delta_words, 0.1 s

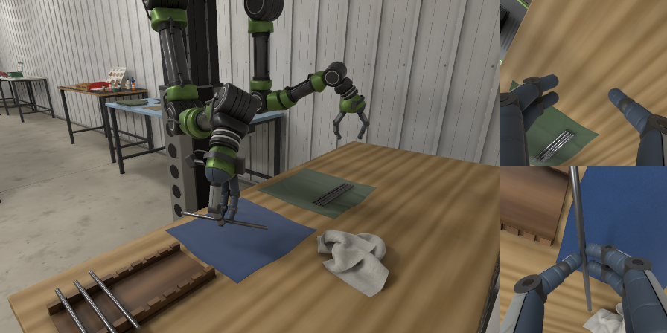R -60 322 583, -2 100 -4, 32 5 95, 3, tips 0 -10 145, 12 10 146, -12 10 146. L 375 296 1166, 0 100 0, 99 0 -15, 60, tips 0 39 146, 12 -38 147, -12 -38 147. Base. Camera 1279, 0 34 94, 100 1 0

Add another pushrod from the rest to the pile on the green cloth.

R right 53 up 4 away 41 tipaway 1 ccw 8 close 3t500512495i500489495m500490496 Lt500500500i500500500m500500500 B500500500
